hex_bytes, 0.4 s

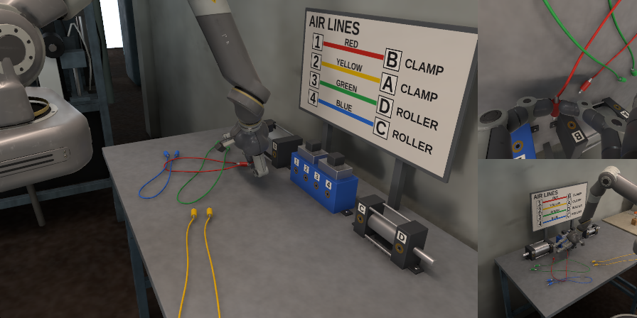R 38 503 1033, 5 88 47, -42 -41 81, 7, tips 0 -18 158, 30 123 158, 0 12 159, -30 122 159. Base. Camera 560, 0 43 90, 100 0 0

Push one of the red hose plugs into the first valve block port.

6D158773F550810880FFF800800800800800800800800800800800800800800800
